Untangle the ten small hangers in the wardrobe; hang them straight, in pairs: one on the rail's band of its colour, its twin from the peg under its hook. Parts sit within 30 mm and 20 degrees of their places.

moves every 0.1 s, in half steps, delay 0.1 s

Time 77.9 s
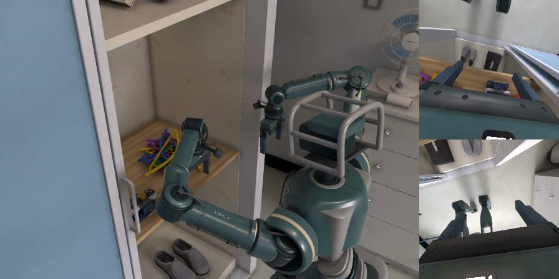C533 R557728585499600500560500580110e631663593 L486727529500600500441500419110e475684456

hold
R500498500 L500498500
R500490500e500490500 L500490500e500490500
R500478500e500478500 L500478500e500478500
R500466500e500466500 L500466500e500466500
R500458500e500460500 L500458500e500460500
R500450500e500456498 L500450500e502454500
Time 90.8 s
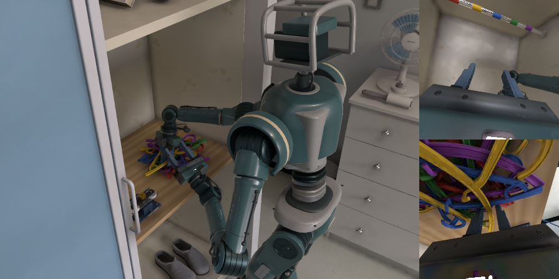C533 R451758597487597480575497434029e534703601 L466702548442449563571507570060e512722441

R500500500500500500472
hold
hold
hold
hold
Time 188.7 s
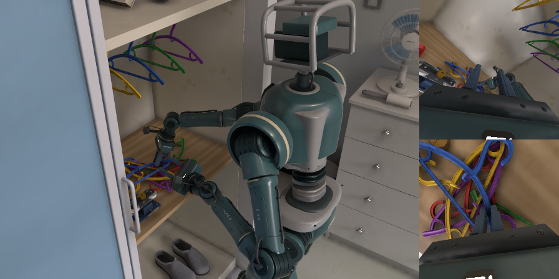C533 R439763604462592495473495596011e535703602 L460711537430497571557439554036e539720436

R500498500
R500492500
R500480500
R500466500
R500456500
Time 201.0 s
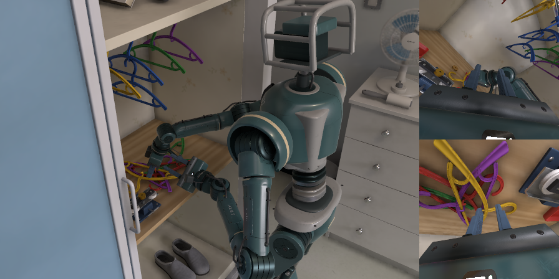C533 R437756578462592510489506401029e530699595 L463711539421491560551436558036e528719435

hold
hold
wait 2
R500506502
R499516506
R498528510502502500500
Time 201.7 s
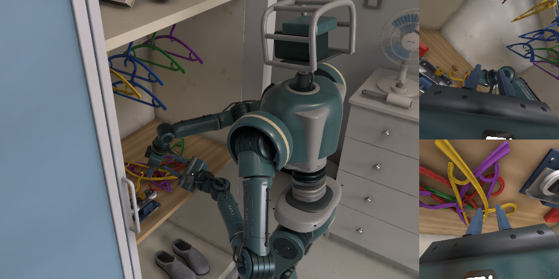C533 R437756578463592510489506401029e529699594 L463711539421491560551436558036e528719434

R498534512
R498534510
R499528506
R500520502
R500512500
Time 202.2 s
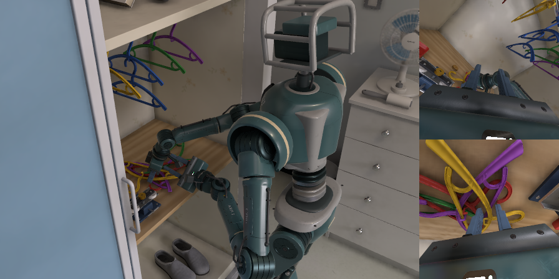C533 R436764580463592511489507401029e529700592 L463711539421491560551436558036e528719434

hold
R500502500
R500500500500500500472
R500500500
hold
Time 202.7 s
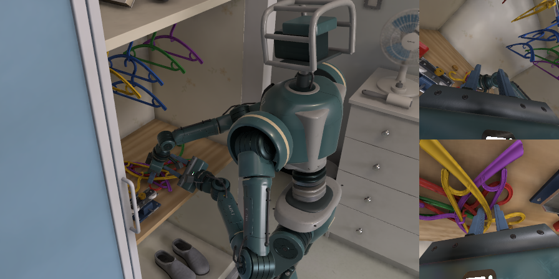C533 R436765580463592511489507401018e529700591 L463711539421491560551436558036e528719434

hold
hold
hold
R502500502
R505498505
R509494510
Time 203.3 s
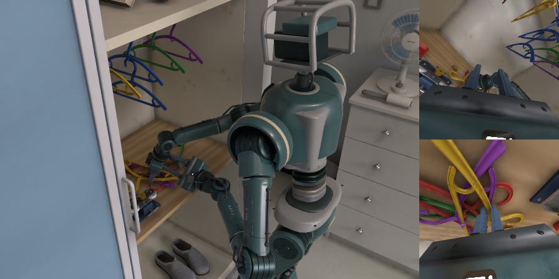C533 R437765580462592511489507401010e529700591 L463711539421491560551436558036e528719434

R508492511
R508490513
R507482509
R507472509
R504458503
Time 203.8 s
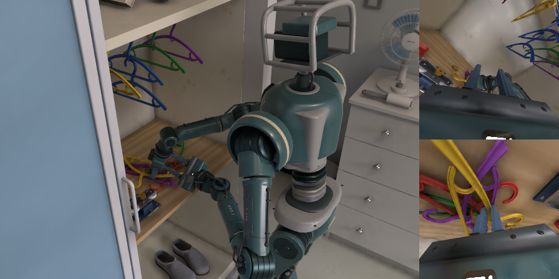C533 R439762583463592511489507401010e532702596 L463711539421491560551436558036e528719434

R500454500
R498466498
hold
hold
hold
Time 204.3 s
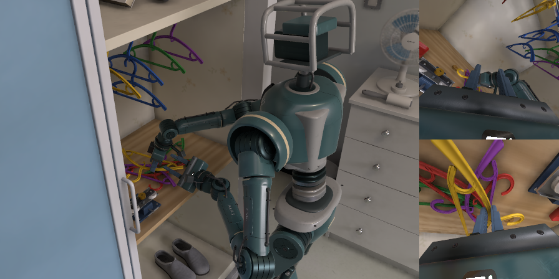C533 R439755583463592511488507401010e532701600 L463711539421491560551436558036e528719434

hold
R501496494497504504500 L498506500502502500500
R504490487494512509500 L498512502504504499500
R508478475487524516500 L499522504507506495500
R512466463478536521500 L501528506509510493500
R516452454469550525500e533544499 L505536505512512490500
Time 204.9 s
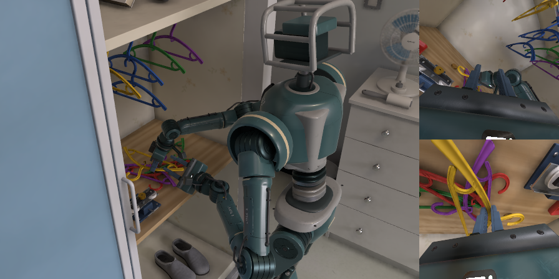C533 R440753580458590510480501402010e534703601 L462713539422491562551434554036e529719434

R518440450463560528500 L512538504512514488500
R520426453455564529500 L522534500512514488500
R519418461451562526500 L529528497512512490500
R517420468454552523500 L531522497510508491500
R512428476459540517500 L527516498507506495500
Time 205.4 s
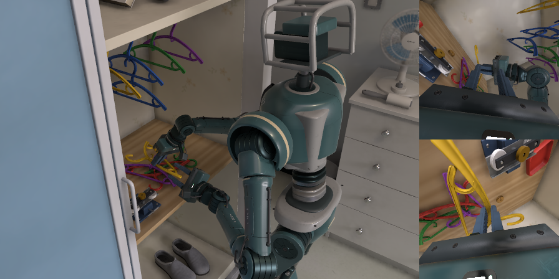C533 R445736569440580505441460430010e542714599 L467722540429491570550424541036e529717431

R509448485472526512500 L520510499
R504468490483514507500 L512504500502502498500
R501484494491506505500 L508502499
L504500501
R500498498
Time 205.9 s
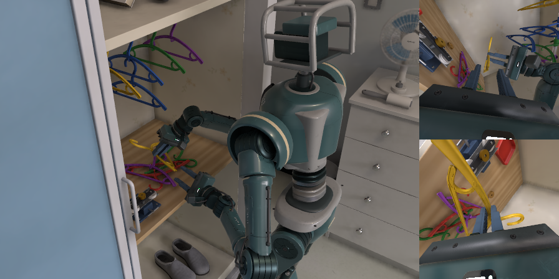C533 R447723565433574500433439457010e544717596 L471725539431491572549421537036e529715430

hold
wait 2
L493500503500502500500
L482500509500504500500
L470498521500506500500
L462498532
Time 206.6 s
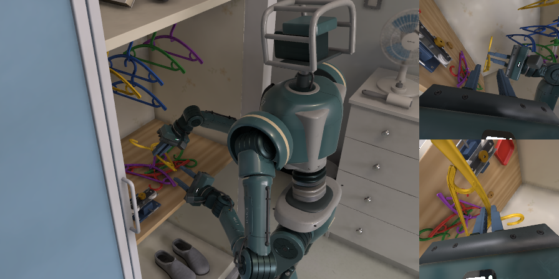C533 R447723564432574500434439457010e544717596 L470724540432491572549421536036e528715430

L462498536500502500500
L468496533500502500500
L478498523
L488498514500500500464
hold
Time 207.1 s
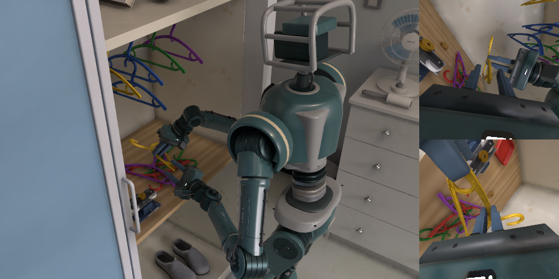C533 R447723564432574500434439457010e544717596 L461724548434490574550421535036e524722438

L498500502
hold
hold
hold
R500500500500500500510
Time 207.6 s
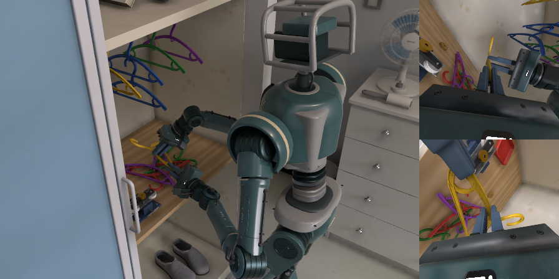C533 R447723564432574500434439457010e544717596 L461724549433491574550421535006e524723439

hold
hold
hold
R502498500500500500508
R504494503
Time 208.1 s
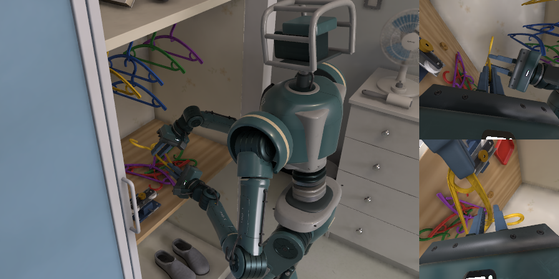C533 R447723564432573500434439457020e544717596 L461724549433491574550421535005e524723439

R510488504
R517478505e504502501
R525470510500502498500e502500500 L498496498500498502500
R522484526506520489500 L487486496494482511500
R513508545511542482500 L473472493489466520500
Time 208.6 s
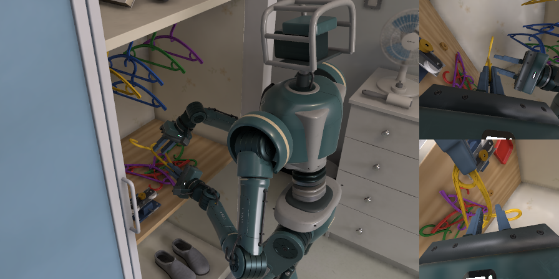C533 R450719566432574501433439457028e545717596 L461724549433490574550421535005e524722439

R498536561515564484500 L463462492483462530500
R486556575513578492500 L459456489478466537500
R476568585509586508500 L459452489473474542500
R469570592502586523500 L464450494471484542500e464502508
R462570593493580541500 L471444501469494543500
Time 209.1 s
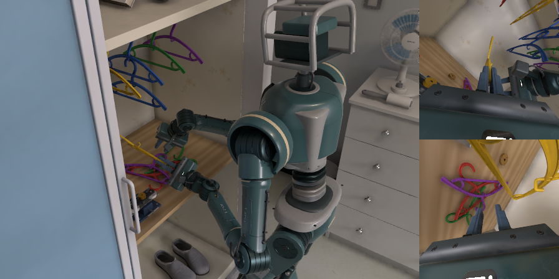C533 R449728582451577541415447497028e540714590 L452714547419479554556444562005e527729449

R459568590484574558500 L478440511469500543500
R456562580472564568500 L486436522471502542500
R454556569462552573500 L491434531475502540500
R453548553449542573500 L494428537480500537500
R453544539438534569500 L495426544485496532500
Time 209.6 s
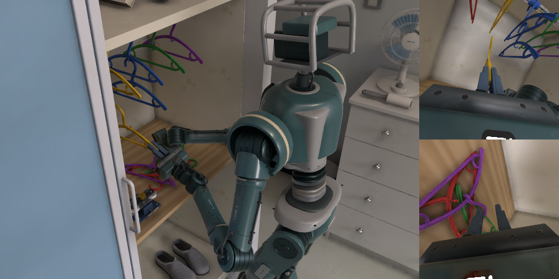C533 R438744604448563558464422552028e541715588 L446698550428464560568486572005e514728449

R452536518429528561500 L494420546492490525500
R455530503423522550500e499498516 L490418547499486520500
R460524483423516536500e491490517 L487422540506486513500
R465516476432512521500e484482510 L485432532509488508500
R476510474450508510500e483480505 L489450518510492504500
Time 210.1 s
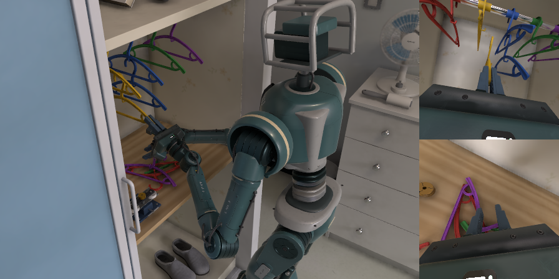C533 R427754608430563534512464592028e541715590 L444678561432452556562504579005e506732466

R485504481469504503500e488484512 L492470509508496501500
R493502491484502501500e494492509 L495486503506498501500
Re497496504 L498494502
R500500498
hold
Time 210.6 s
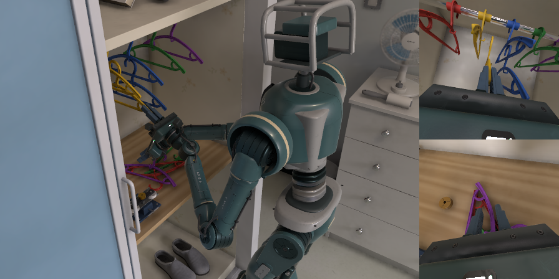C533 R423755604428567519517490598028e538712592 L442671564430448550558500582005e503733474

hold
hold
R498504502498498500500 L494500497502498500500
R496510501 L489498492502496502500
R489518502496494499500 L481498483504496503500
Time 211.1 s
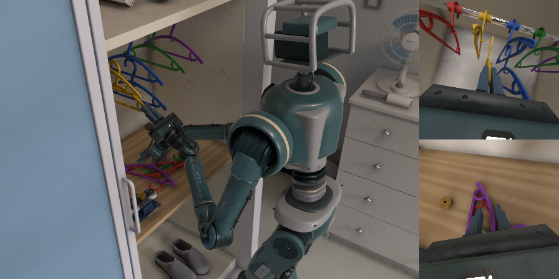C533 R423756604428567518516491598028e538712592 L441671564430448549557500582005e503733474

R486524502496492499500 L476498472504496503500
R487526504496494499500 L475502467
R491526503496496499500 L479506470
R498522502 L488516484
R500518500 L498522498
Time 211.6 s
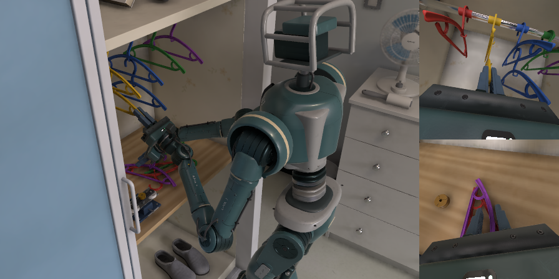C533 R420762605428568513511494599028e533705592 L436671557430446546556499583005e502732470

R500512500 L503518505
R500508502 L503510505
L502506502
hold
hold
